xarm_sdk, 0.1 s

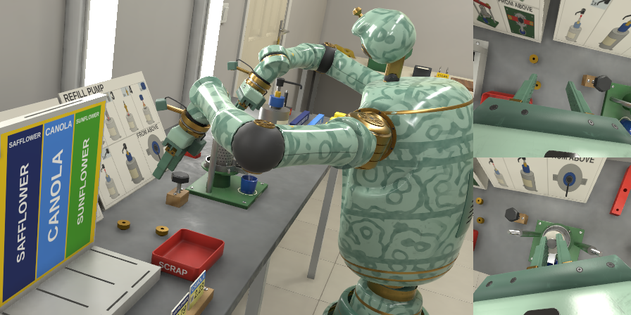R 531 22 196, 39 26 -88, 55 -84 0, 17. L 513 351 146, 40 5 -91, 12 -99 0, 58. Base. Camera -174 1468 639, 40 -86 -32, -88 -46 15
right.set_servo_cartesian([531.2, 22.0, 196.4, -179.9, -27.9, 33.1])
right.set_gripper_position(132)
left.set_servo_cartesian([512.8, 350.9, 146.4, -179.9, -24.0, 7.1])
left.set_gripper_position(451)
base.move(0.0, 0.0, 0.0)

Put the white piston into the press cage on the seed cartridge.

right.set_servo_cartesian([532.5, 23.3, 192.8, -179.9, -28.1, 33.1])
right.set_gripper_position(70)
left.set_servo_cartesian([512.9, 351.0, 146.2, -179.9, -24.0, 7.1])
base.move(0.0, -0.2, 0.0)
